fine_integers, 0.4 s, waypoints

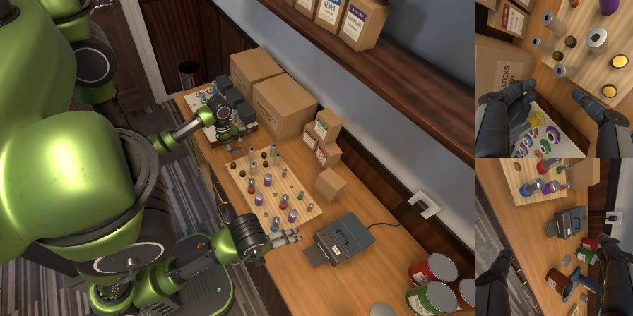R 362 -248 207, 68 -7 -73, 73 -8 68, 126, tips 0 -75 146, 12 74 147, -12 74 147. L 483 221 139, 61 3 -79, -74 -32 -59, 54, tips 0 36 145, 12 -35 147, -12 -35 147. Base. Camera 160 -416 996, 25 53 -81, 90 -44 -2
36157,-24822,20651,18629,16802,6589,12610,0,-7486,14559,1152,7369,14672,-1151,7369,14672,48264,22122,13858,-21551,15337,-7145,5373,0,3589,14530,1152,-3480,14655,-1152,-3509,14681,0,0,0

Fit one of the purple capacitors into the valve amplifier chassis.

36149,-24818,20655,18632,16806,6589,12610,0,-7483,14560,1152,7360,14675,-1151,7360,14675,49691,14208,13622,-26976,11391,-6349,5452,0,3613,14514,1152,-3567,14638,-1151,-3589,14673,8,9,2
